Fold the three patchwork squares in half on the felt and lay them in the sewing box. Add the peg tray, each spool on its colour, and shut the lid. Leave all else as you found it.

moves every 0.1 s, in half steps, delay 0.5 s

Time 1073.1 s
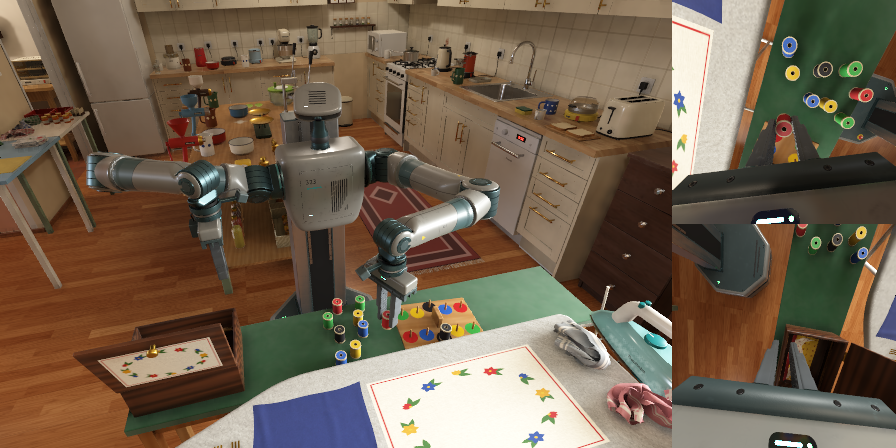C532 R424657432501600500529500404020e350601474 L530690420500600500437500578029e597629473

L534500509499530498500
L531500508499524498500
L527506509500520500500
L524510508500514500500
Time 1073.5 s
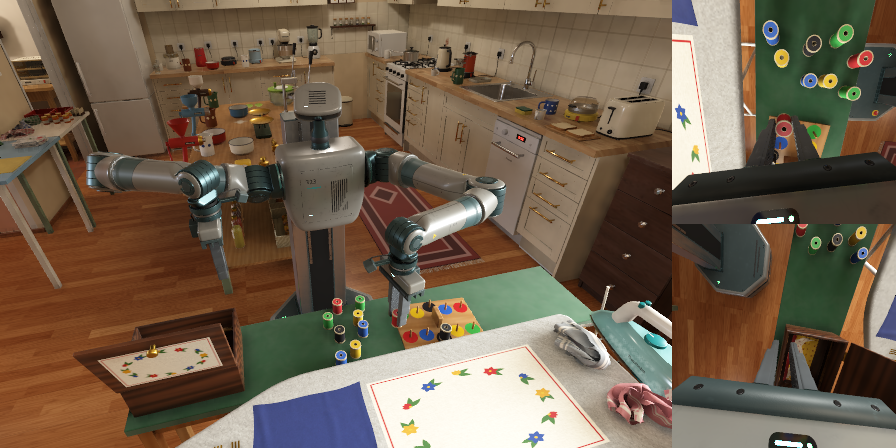C532 R424657432501600500529500404020e350601474 L537691421500600500460500592029e602629476

L521518508500510500500
L518522505500508500500
L510526505
L507524503
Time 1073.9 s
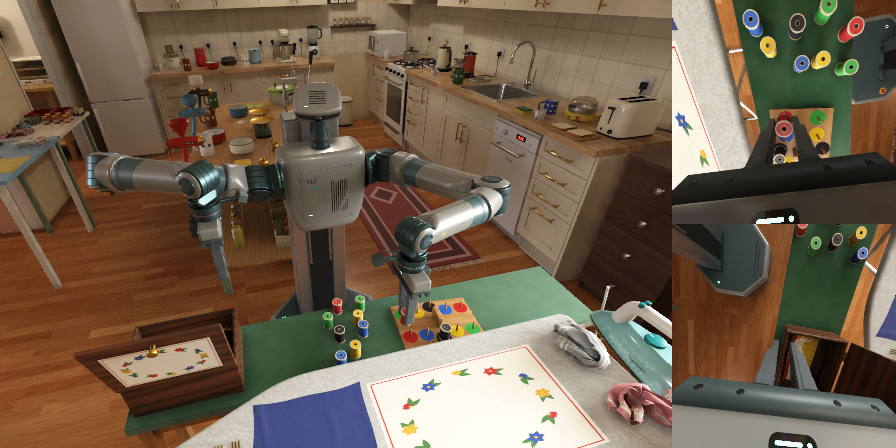C532 R424657432501600500529500404020e350601474 L543691423500600500477500597029e606630479

L504516502
hold
hold
hold
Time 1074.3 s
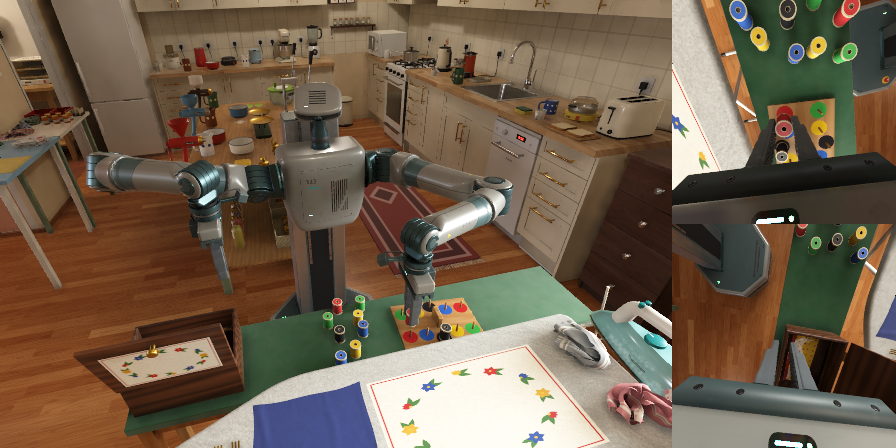C532 R424657432501600500529500404020e350601474 L546693424500600500485500599029e609632481

L500500504
L500504504
L500506504
L502508503
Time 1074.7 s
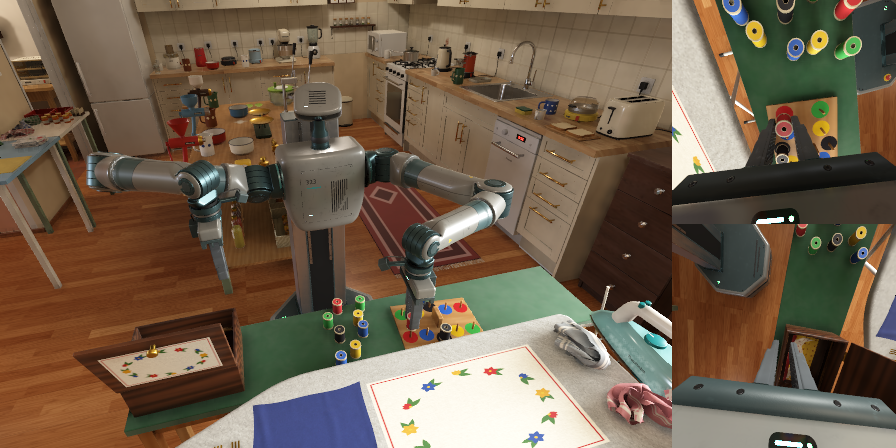C532 R424657432501600500529500404020e350601474 L547697424500600500486500599029e610634481

L502510503
L501512502
L501514502
L501516502
L501514502
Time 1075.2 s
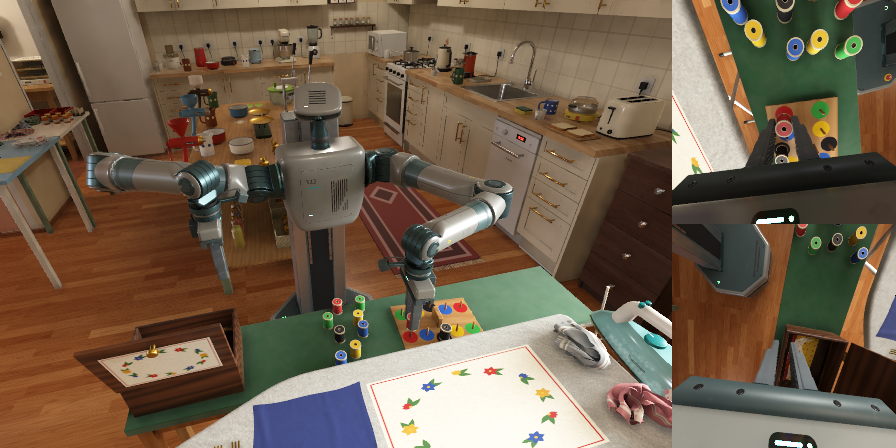C532 R424657432501600500529500404020e350601474 L547698424500600500486500599029e610634481

L501510502
hold
hold
hold
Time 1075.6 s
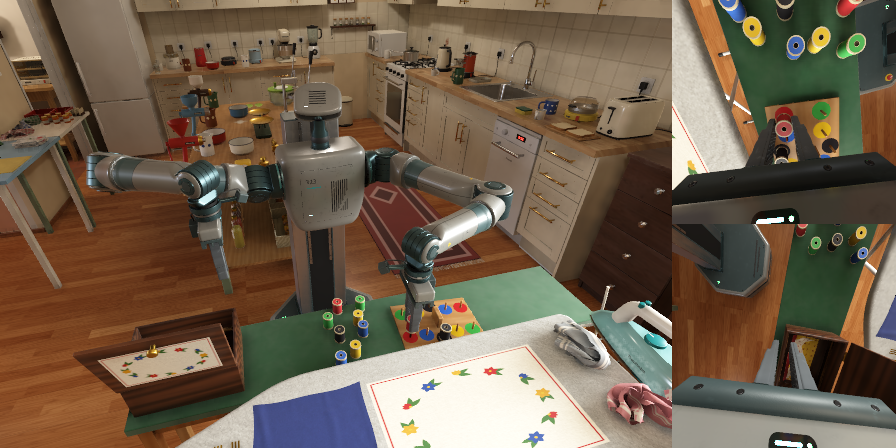C532 R424657432501600500529500404020e350601474 L547700424500600500486500599029e610635481

L499508503
L500516504
L502522503
L502522503
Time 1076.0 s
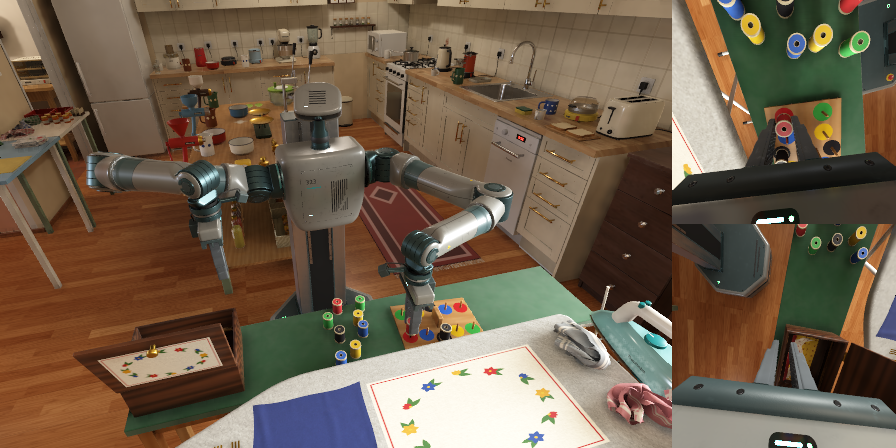C532 R424657432501600500529500404020e350601474 L547702424500600500486500599029e610637481

L501516502e500506500
L501508502500500500511
L501502502
hold
hold
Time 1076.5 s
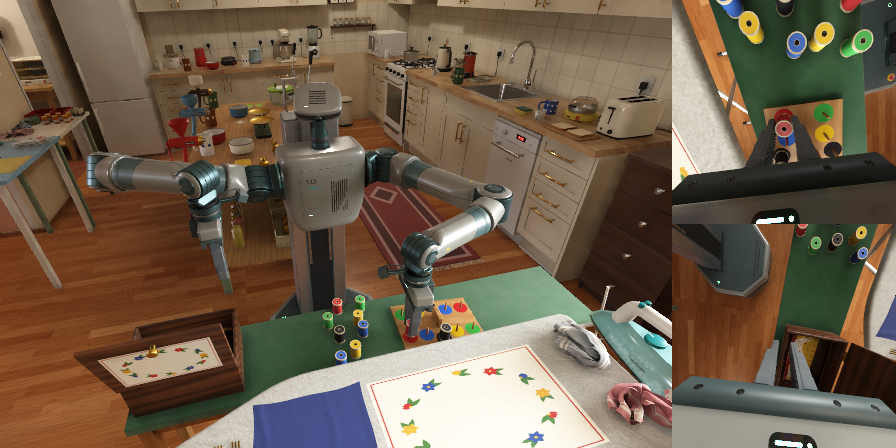C532 R424657432501600500529500404020e350601474 L547704424500600500486500599029e610638481

hold
hold
L501486502
L501472502
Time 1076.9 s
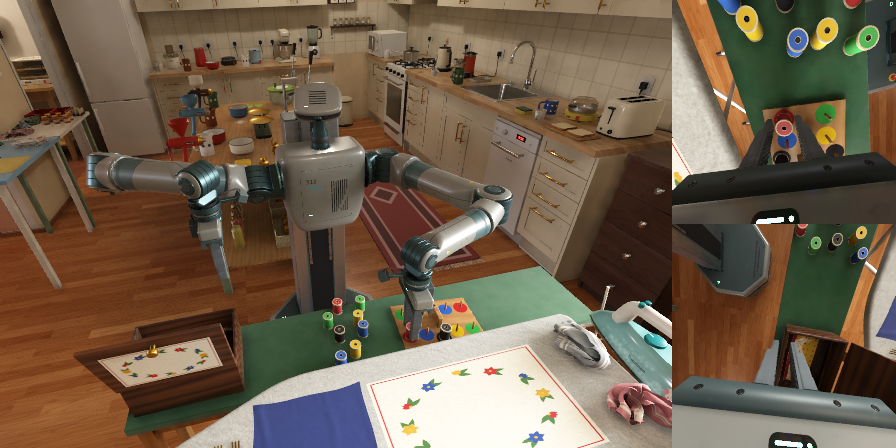C532 R424657432501600500529500404020e350601474 L547706424500600500486500599040e610639481

L501452502
L499444506500500500503
L492440510
L481446519
L467464533
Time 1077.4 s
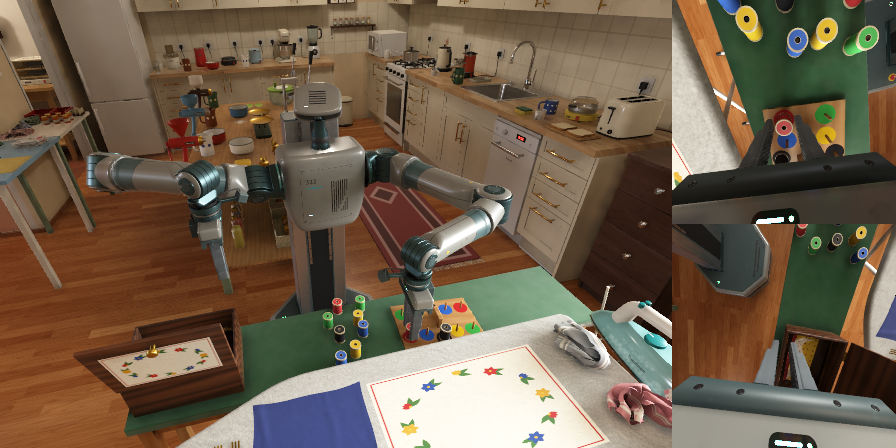C532 R424657432501600500529500404020e350601474 L547705424500600500486500599040e610638481

L454480543
L439494557e484490489
L427498568
L416500577
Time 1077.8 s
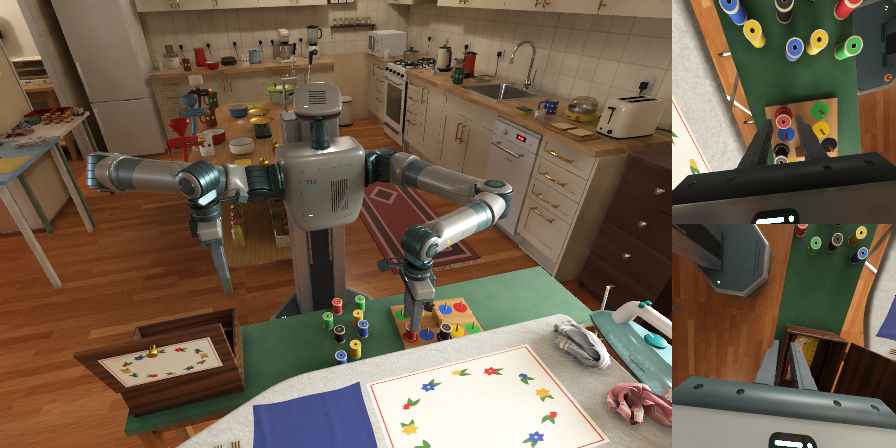C532 R424657432501600500529500404020e350601474 L546697424500600500486500599043e610634481

L414500581
L414500578
L421500574
L432500565
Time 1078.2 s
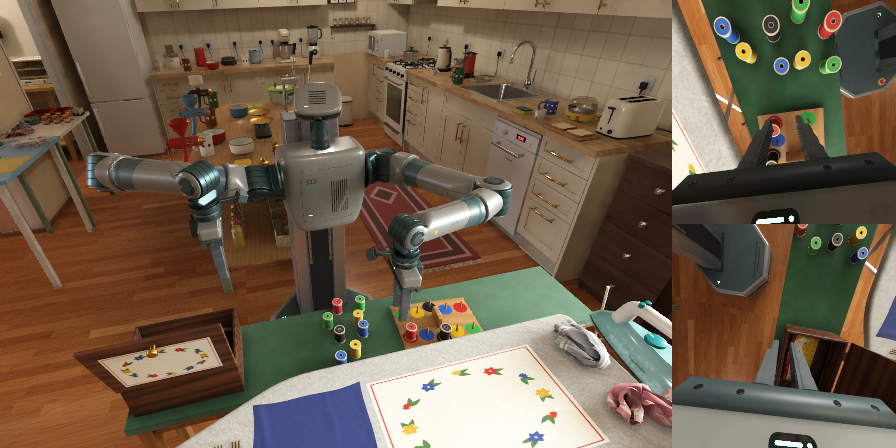C532 R424657432501600500529500404020e350601474 L538694431500600500486500599043e608632480

L444500554
L459506540
L471512528
L481520519e487510491
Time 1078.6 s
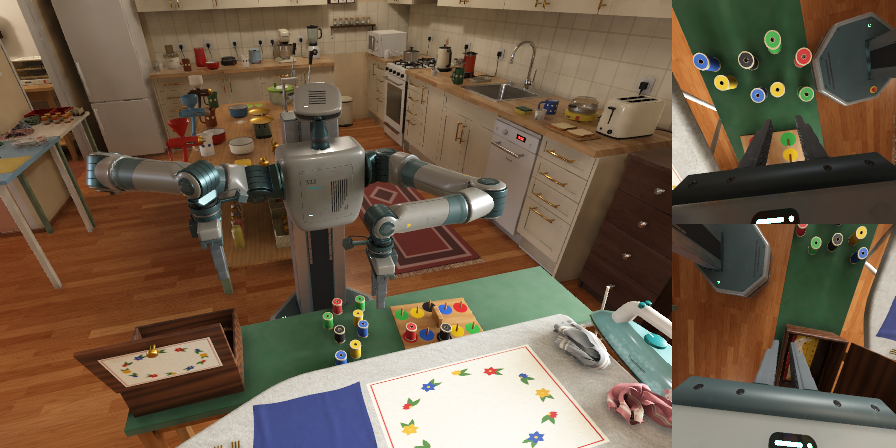C532 R424657432501600500529500404020e350601474 L524694444501600500486501599043e603630477

L488526515e491512494
L494534509
L499540506
L499546503
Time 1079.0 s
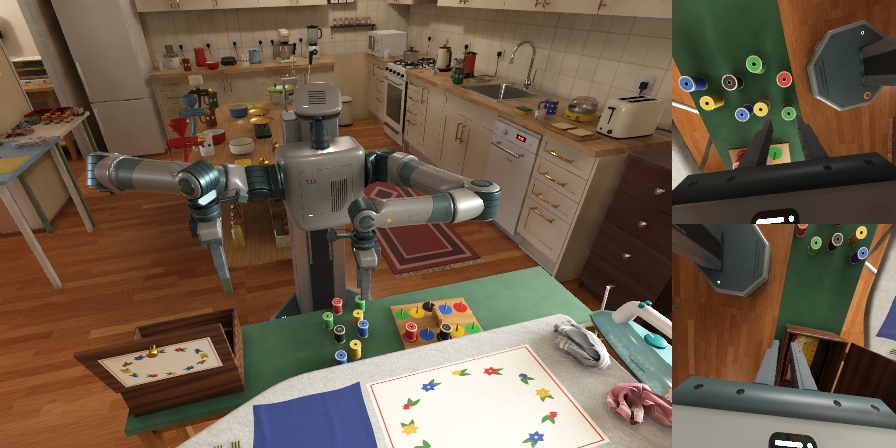C532 R424657432501600500529500404020e350601474 L515695452501600500486500599043e597630473

L501548502
L501542502
L502532503
L501518502
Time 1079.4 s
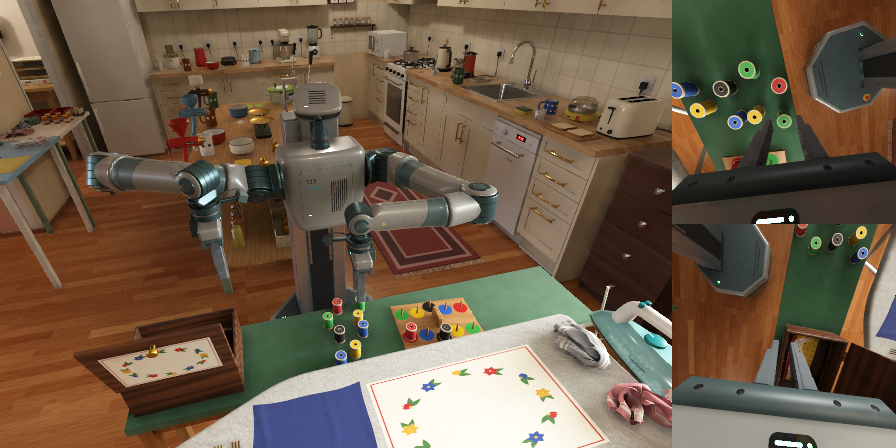C532 R424657432501600500529500404020e350601474 L513699454501600500486500599043e596632472

hold
hold
hold
L501498502500500500496
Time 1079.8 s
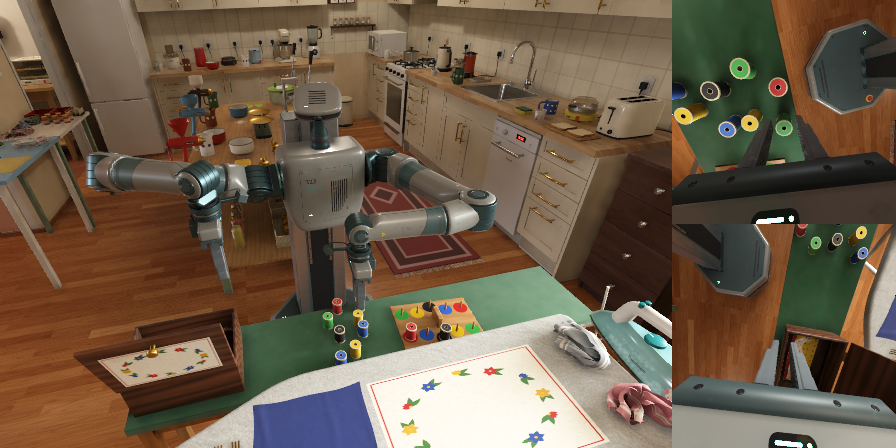C532 R424657432501600500529500404020e350601474 L513707454500600500486500599043e595637472

hold
L501498502500500500496
hold
L502498503498500501496
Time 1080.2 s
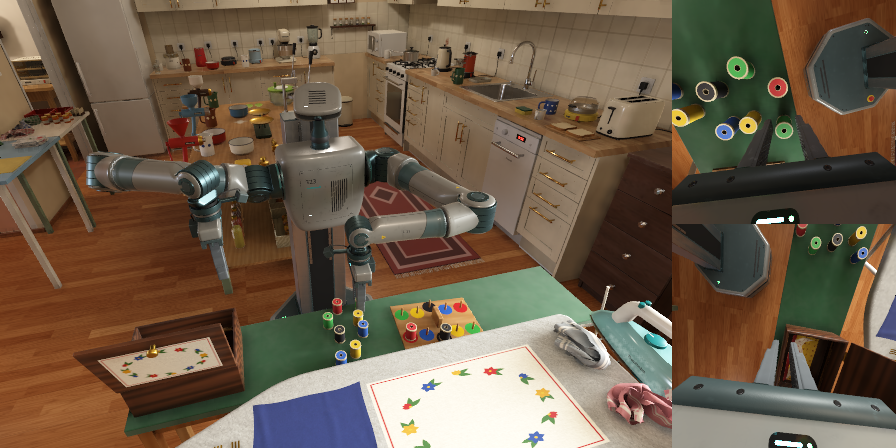C532 R424657432501600500529500404020e350601474 L513709454500600500486500599043e595638472

hold
L502498503500500500496
L501500502500500500500
hold
